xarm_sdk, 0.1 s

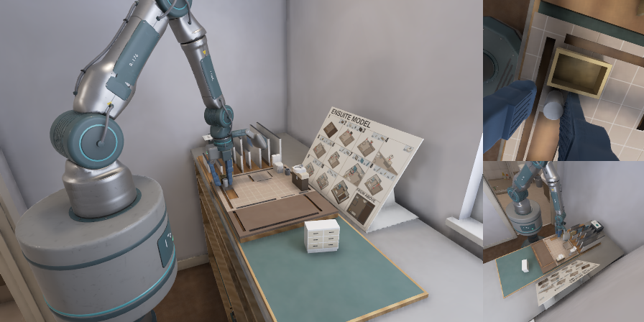R 347 291 59, 3 0 -100, 98 21 3, 28. Base. Camera 345 -672 562, 6 91 -41, 99 -9 -7
arm.set_servo_cartesian([347.4, 291.1, 58.7, 178.4, 0.6, 102.3])
arm.set_gripper_position(269)
base.move(0.0, 0.0, 0.0)

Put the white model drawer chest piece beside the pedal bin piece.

arm.set_servo_cartesian([348.5, 291.1, 81.4, 178.4, 0.6, 102.3])
